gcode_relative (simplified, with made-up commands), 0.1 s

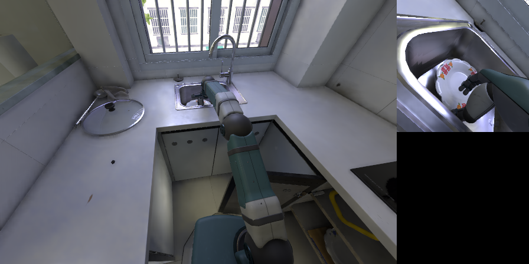R 763 233 732, -12 -4 -99, 95 29 -13, 46, tips 15 17 125, 24 77 125, 6 77 125. Base. Head 6 46. Camera 20 181 1272, 69 7 -72, 10 -100 0

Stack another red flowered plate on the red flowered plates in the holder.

G91 G1 X0.5 Y0.1 Z-6.4 A0.2 B0.3 C0.0 S45.4
